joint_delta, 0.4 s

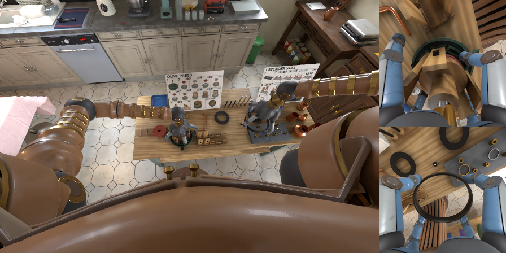R joints 80 104 -131 129 74 -49 -146, 421 -463 1022, 0 0 -100, -96 -27 0, 140, tips 0 -79 179, 79 0 179, 0 80 179, -80 0 179. L joints 31 63 -121 111 53 -75 110, 450 17 862, 0 0 -100, -95 -30 0, 102, tips 0 67 179, 121 0 176, 0 -54 177, -116 0 177. Torso joints 521. Base. Camera 96 -10 1743, 42 -4 -91, -11 -99 0

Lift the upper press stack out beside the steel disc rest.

R500501501501501500500485t499518499i467503496m499463496r538504495 L502502501504500497501475t500467491i500500500m500536486r500500500 B500500500
